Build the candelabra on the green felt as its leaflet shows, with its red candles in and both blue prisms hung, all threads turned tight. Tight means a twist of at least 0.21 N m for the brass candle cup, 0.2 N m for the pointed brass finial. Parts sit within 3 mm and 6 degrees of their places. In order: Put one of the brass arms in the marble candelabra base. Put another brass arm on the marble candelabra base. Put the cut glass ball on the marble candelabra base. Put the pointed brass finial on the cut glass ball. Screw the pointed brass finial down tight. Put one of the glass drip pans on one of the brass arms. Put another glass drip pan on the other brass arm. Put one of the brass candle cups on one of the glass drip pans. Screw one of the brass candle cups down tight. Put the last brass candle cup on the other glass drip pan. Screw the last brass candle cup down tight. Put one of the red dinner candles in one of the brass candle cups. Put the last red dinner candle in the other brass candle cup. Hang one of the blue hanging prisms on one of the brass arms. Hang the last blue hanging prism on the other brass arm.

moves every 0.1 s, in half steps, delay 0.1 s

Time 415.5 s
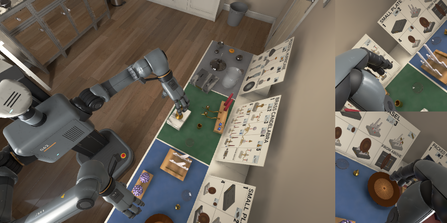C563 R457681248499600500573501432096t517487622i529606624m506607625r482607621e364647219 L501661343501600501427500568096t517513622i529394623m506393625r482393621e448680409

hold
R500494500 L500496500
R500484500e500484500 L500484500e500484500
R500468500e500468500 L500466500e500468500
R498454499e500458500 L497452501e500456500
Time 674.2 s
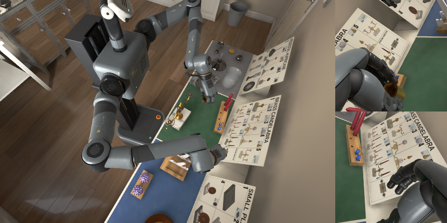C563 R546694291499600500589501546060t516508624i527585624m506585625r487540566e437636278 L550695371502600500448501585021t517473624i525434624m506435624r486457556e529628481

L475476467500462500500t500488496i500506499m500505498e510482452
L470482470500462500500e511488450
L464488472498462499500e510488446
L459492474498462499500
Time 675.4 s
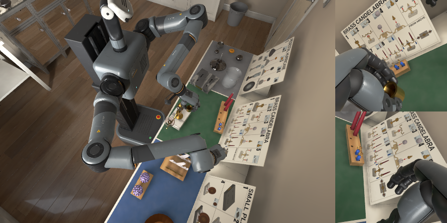C563 R546694291499600499589501546060t516508624i527585624m506585625r487540566e437636278 L524690353501600501401501515022t516473624i525434625m506435624r486457556e531620441

L454498476500462500500
L454500476500464500500e470496428
L454500476501464498500e456476431
L453500478501462498500e442460432
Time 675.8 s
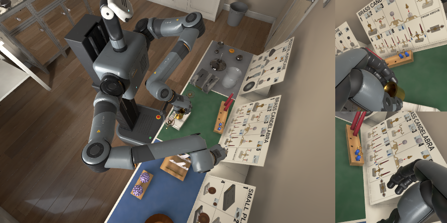C563 R546694291499600500589501546060t516508624i527585624m506585625r487540566e437636278 L514690347501600501401501487021t517472624i525434625m506435624r486457556e526620425

L453500478500462500500e434456437
L455498478500464500500e433462443
L459498480500468500500e443482450
L467502481500472500500e470512459
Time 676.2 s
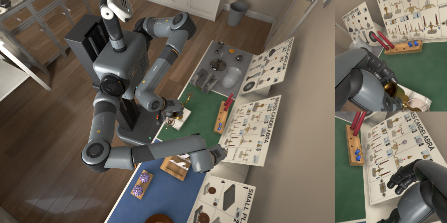C563 R546694291499600500589501546060t516508624i527585624m506585625r487540566e437636278 L504690342501600501409501460021t517472624i525434625m506435624r486457556e512611411

L473514486499478502500e494536469
L483524493499486502500e506544476
L493528497500494500500e508536486
L498524499500498500500e509528493
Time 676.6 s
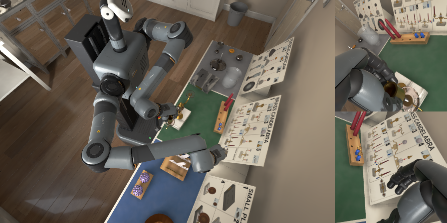C563 R546694291499600500589501546060t516508624i527585624m506585625r487540566e437636278 L499694339500600502415501447021t517472624i525434625m506435624r486457556e509617404

Le508520497
L500502500
hold
L499500502
